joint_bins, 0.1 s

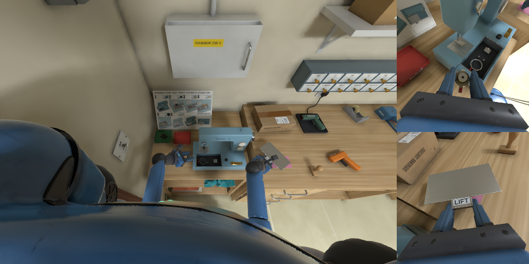R joints -5 -8 93 -44 -56 -116, 506 -302 922, 56 -52 -65, -68 -73 0, 44. L joints 15 -17 99 46 -63 105, 425 160 907, 53 -52 -67, -70 -71 0, 35. Torso joints 832. Base. Head 15 57. Camera 97 18 1744, 52 14 -84, 25 -97 0

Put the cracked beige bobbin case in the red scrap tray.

128 128 128 128 128 128 91 128 129 126 125 137 138 68 128 128 128 128 128 128
